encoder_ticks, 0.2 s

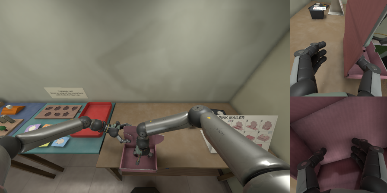R joints 71 6 -115 91 -63 -21 102, 384 15 21, 2 0 -100, 30 95 1, 66, tips 0 -42 145, 23 42 147, 0 41 146, -23 41 147. L joints 54 54 -88 91 -31 34 123, 474 111 140, -4 -88 -47, -100 4 1, 69, tips 0 46 145, 23 -41 147, 0 -41 147, -23 -41 147. Torso joints 867. Base. Head 0 41. Camera 136 2 802, 75 0 -66, 0 -100 0
2853,2113,744,3085,1328,1811,3210,66,0,-42,145,23,42,147,0,41,146,-23,41,147,2659,2663,1051,3079,1695,2437,3449,69,0,46,145,23,-41,147,0,-41,147,-23,-41,147,867,0,0,2048,2048,2519

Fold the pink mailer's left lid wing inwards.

2844,2113,735,3077,1340,1798,3204,70,0,-47,146,23,52,148,0,41,146,-23,41,146,2660,2660,1053,3076,1695,2436,3451,67,0,44,145,23,-41,147,0,-41,147,-23,-41,147,866,0,0,2048,2048,2520
